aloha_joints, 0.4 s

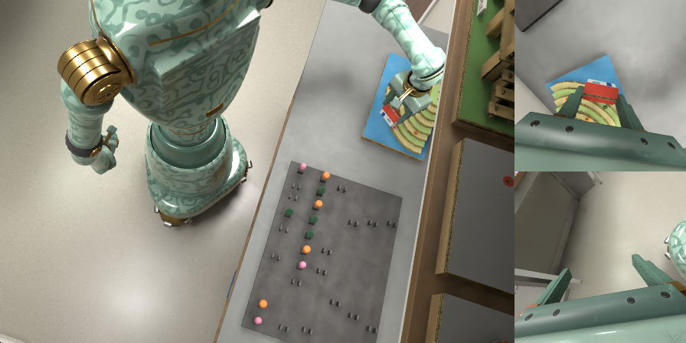R joints -2 21 -98 29 -83 51 26, -215 -259 529, -81 25 -53, 53 71 -47, 110. L joints 51 60 -36 99 117 -130 -26, 466 400 969, 1 -1 -100, -99 16 -2, 57. Torso joints 342. Base. Camera 575 -347 1945, -20 30 -93, 64 76 11
[0.892, 1.040, -0.637, 1.728, 2.050, -2.276, -0.448, 0.52, -0.036, 0.359, -1.707, 0.505, -1.456, 0.889, 0.455, 1.00, 0.342, 0.000, 0.000, 0.000]

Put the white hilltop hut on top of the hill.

[0.895, 1.037, -0.639, 1.726, 2.050, -2.278, -0.446, 0.50, -0.035, 0.359, -1.706, 0.503, -1.455, 0.892, 0.450, 1.00, 0.342, -0.038, 0.068, -0.115]
